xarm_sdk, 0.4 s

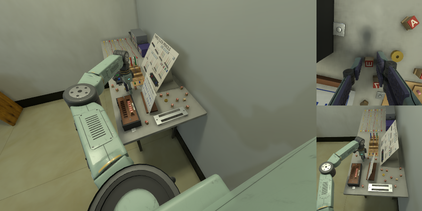R 884 -97 808, 0 0 -100, 99 14 0, 30. Base. Camera 228 -32 1345, 61 -27 -75, -41 -91 0
arm.set_servo_cartesian([884.2, -96.8, 807.7, -180.0, 0.0, 98.2])
arm.set_gripper_position(213)
base.move(0.0, 0.0, 0.0)

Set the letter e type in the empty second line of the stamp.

arm.set_servo_cartesian([884.2, -96.9, 807.7, -180.0, 0.1, 98.2])
arm.set_gripper_position(1)
